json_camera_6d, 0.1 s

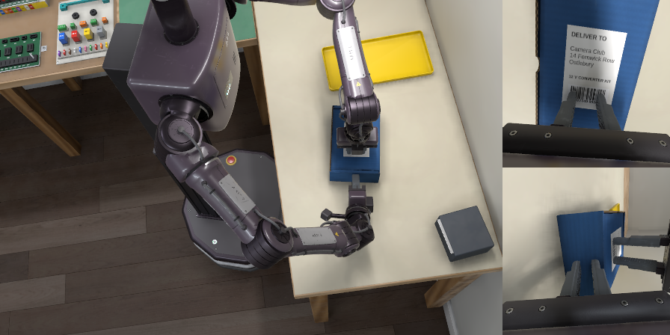R 308 41 1586, 11 -67 73, -10 -74 -66, 16. L 310 -53 1589, 15 32 93, 99 -1 -16, 30. Base. Camera 1561, -14 -38 -91
{"right": {"position": [0.308, 0.041, 1.586], "rotation": [-0.989, 0.003, 0.146, -0.100, -0.742, -0.663], "gripper": 0.016}, "left": {"position": [0.310, -0.053, 1.589], "rotation": [0.041, -0.947, 0.320, 0.988, -0.010, -0.157], "gripper": 0.030}, "base": [0.000, 0.000, 0.000]}

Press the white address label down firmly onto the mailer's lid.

{"right": {"position": [0.308, 0.038, 1.587], "rotation": [-0.989, 0.005, 0.145, -0.101, -0.740, -0.665], "gripper": 0.016}, "left": {"position": [0.308, -0.039, 1.587], "rotation": [0.052, -0.943, 0.328, 0.989, 0.002, -0.149], "gripper": 0.030}, "base": [0.000, 0.000, 0.000]}
